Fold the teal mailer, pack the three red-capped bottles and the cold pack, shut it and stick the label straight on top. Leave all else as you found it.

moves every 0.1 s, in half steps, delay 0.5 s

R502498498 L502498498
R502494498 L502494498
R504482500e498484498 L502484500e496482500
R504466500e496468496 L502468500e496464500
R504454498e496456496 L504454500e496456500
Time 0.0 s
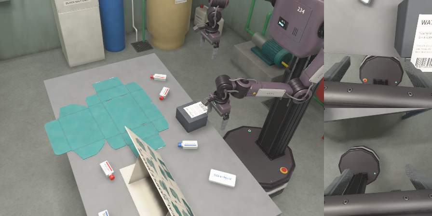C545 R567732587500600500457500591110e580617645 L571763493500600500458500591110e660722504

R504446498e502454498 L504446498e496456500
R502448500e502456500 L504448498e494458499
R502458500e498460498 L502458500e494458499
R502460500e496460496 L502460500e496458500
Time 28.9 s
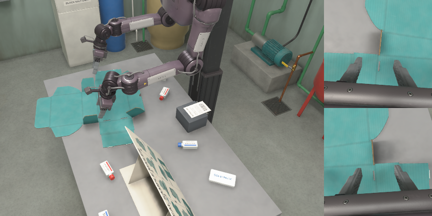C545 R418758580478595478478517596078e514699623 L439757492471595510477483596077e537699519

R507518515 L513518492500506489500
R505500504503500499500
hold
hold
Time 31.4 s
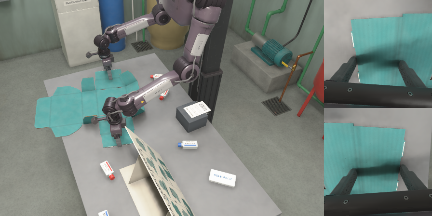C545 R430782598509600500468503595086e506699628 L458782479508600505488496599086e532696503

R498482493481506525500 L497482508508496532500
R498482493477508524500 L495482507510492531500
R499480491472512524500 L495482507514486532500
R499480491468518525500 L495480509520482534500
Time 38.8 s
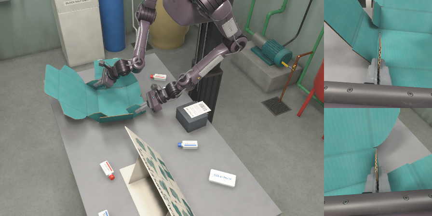C545 R418770561419558514504482598002e487697618 L475771513416550481478500598002e587684544

R479504499499486442500 L473500497512498441500e448536480
R477506498496484439500 L473504497514500437500e427548460
R479506499493482440500 L473506497514500437500e407550446
R481506500488482445500 L475510498513498439500e392546439
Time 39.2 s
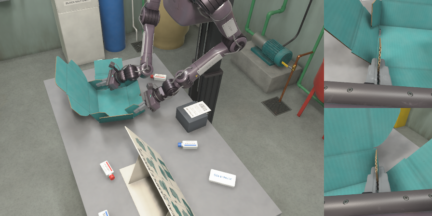C545 R419770561415552512504485599002e488697618 L473771512427566484479500598002e585685544

R484506503484482450528 L478512496514498441500e383536434
R492506504480484459500 L482514498514500443500e382522437
R499504504478488473500 L486514497512500449500e388508452
R505502504484492486500 L494508498507500468500e426500476
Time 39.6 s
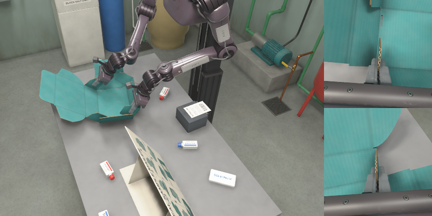C545 R414770561444583503487488598002e486696631 L467771511464593492479500598002e570694536

hold
hold
R504496501 L506500502501500498500
hold
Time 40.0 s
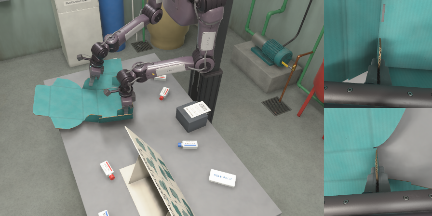C545 R411772562472595486475507597014e495699625 L462773510505600501478500598002e546700523

hold
hold
hold
hold
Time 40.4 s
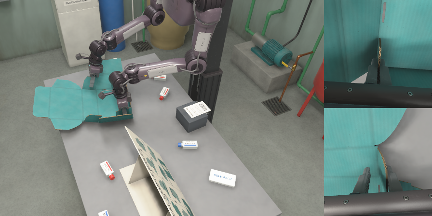C545 R411771563474595483474510596030e496699625 L462774511509600502478500598002e543699522

R496498499511500474495
R491494497520500448491
R486488491521500442500
R491488490521498446471
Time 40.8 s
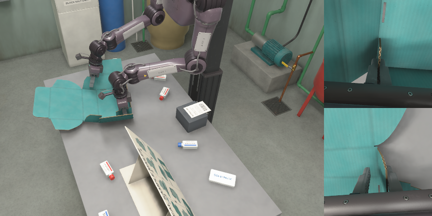C545 R411771562474595483474510596030e496699625 L462774510510599502478500598002e543699522

R498488493518498462500
R503490497512502485500
R506496500507502498500
hold
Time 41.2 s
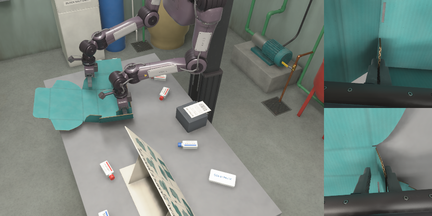C545 R409771562503600495477506597021e482694610 L462774510510600502478500598002e543699522

R509494503497502509500
R513490505493502527500e566542534
R523488508491500543500e594554563
R531486509487500555500e598548596
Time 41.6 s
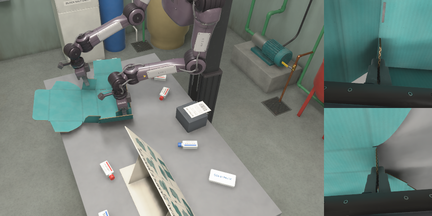C545 R408770561520598505478500597002e471687603 L462774510510599503478499598002e543699523

R535486510484500562500e579528625
R536488506484500569500e543504642
R539496505484498569500
R540504506483498566500
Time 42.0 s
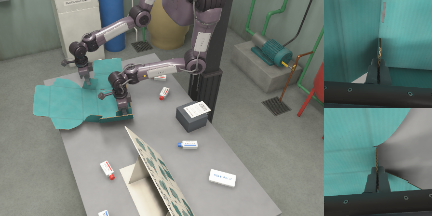C545 R410768562501600501478499598002e484695611 L462774510510599503478500598002e543699522

R539508505484498562500
R537510504486498559500
R533510503488498551500
R527508501491498543500
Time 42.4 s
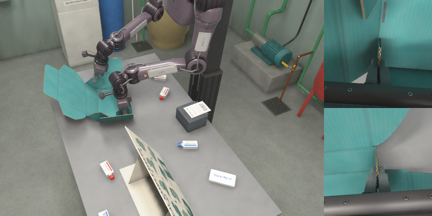C545 R418766563453587490479499598002e494697640 L462774511510599503478500598002e543699522

R518506498494498528500
R510502497498498512500
hold
hold
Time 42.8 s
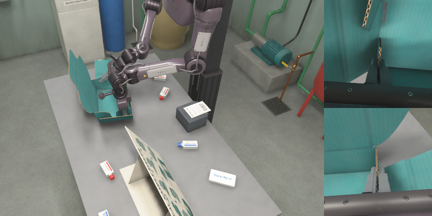C545 R425768565420557482479500598002e496696644 L462774510511599502478500598002e543699522

L499500502500500500520
hold
hold
hold
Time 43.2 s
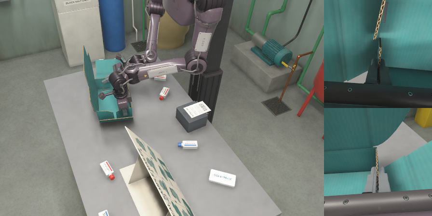C545 R427769566414547481478500598002e498697641 L462774510510599502478500598002e543699522

R501504498
hold
L503492499496498501507
L503470497476494507500
L506444494460492518510
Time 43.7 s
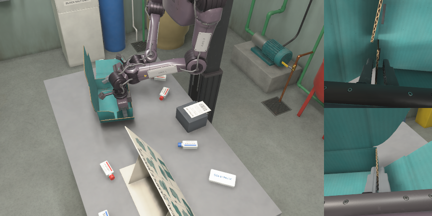C545 R427769566414547480477500597002e498697641 L462774510510599502478500598022e543699522

L507422487457494532500
L502408475463498544505
L493416442469504557500
L481428410473510565506
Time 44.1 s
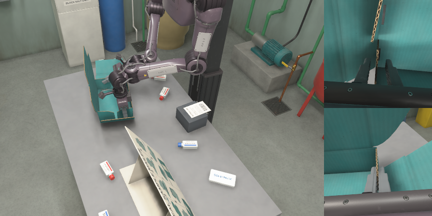C545 R427769565414547480477500597002e498697641 L462771510508600495476507597029e545700518

L478444395482508564500e601460455
L478458386494502559505e610462483
L484478384509494552500e593460490
L485496385520492545504e564464487
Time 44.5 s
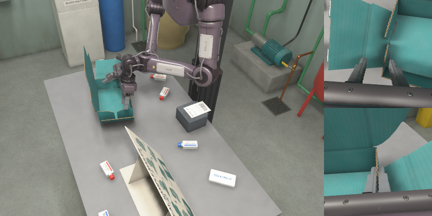C545 R427769565414547480477500597002e498697641 L462753503477591466469526591044e554693489

L481532402528504529500e526476480
L477566428535520510500e485488471
R500504500499502502500 L473594461535536491500
L475602493531546477500
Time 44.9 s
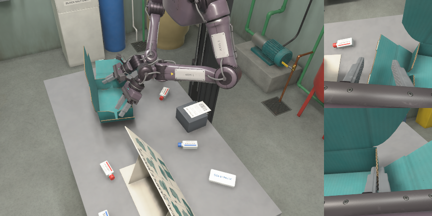C545 R427769565414547480477500597002e498697641 L458744479441571462460515590055e575685483

L479544535523534483500
L483470566513514494500
L490446577507504498500
L490452571
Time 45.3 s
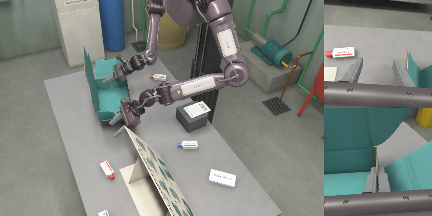C545 R427769565414547480477500597002e498697641 L452758463431571487472490595059e572682477

L485464567
L485474567
L484478571504502501500
L484482575506502502500
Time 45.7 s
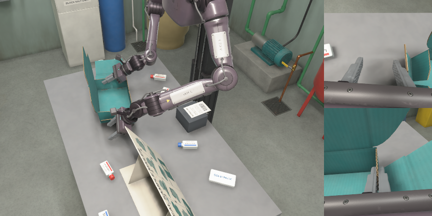C545 R427769565414547480478500597002e498697641 L448758474436576507486479597059e566683475

R502502501 L488492570504502499500
L491506562
L494520553502502494500
L497534550501502490500
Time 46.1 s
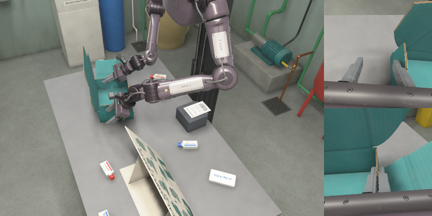C545 R427769565414547480478500597002e498697641 L445752489436576508486478597059e565685479

L500542549501502490500
L503548546502502488496
L507552534491500482500
L512554519481496476491
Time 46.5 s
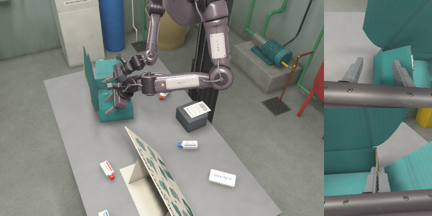C545 R427769565414547480478500597002e498697641 L442753502437577511487476596059e562689484

L514556507478494479500
L516560502479496482495
L514558496484496486500
L512552491487496489487
